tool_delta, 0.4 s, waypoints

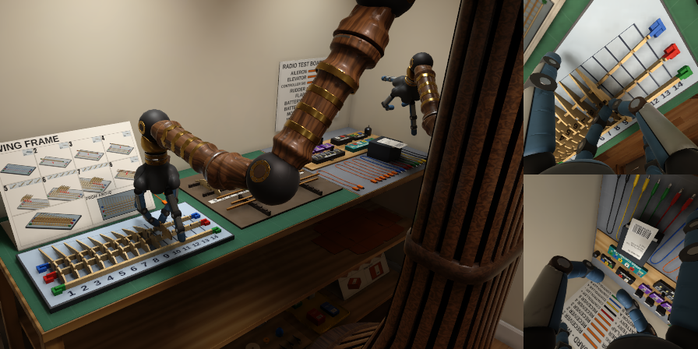R 609 475 1873, -1 77 64, -94 22 -27, 37, tips 0 -29 163, 146 0 157, 0 28 163, -146 0 158. L -260 645 1114, 0 100 0, 73 0 68, 0, tips 0 8 178, 120 0 176, 0 -9 178, -116 0 177. Base. Camera 1483, 2 40 92, 100 -5 0

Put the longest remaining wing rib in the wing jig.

R500500500500500500499i500500500m500500500r500500500 L501501510503503503501t500472479i500500500m500542463r499500499 B500499500
